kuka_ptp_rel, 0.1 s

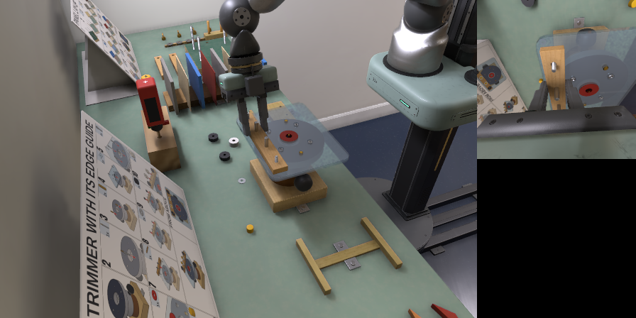R joints -23 38 -17 86 36 58 80, 609 195 160, 0 34 -94, -100 0 0, 29. Torso joints 527. Base. Camera 837 805 641, -22 -72 -66, -94 33 -5

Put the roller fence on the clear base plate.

PTP_REL {A1 -0.01, A2 -0.04, A3 -0.01, A4 0.06, A5 0.00, A6 -0.07, A7 -0.03}
GRIP(38.9)
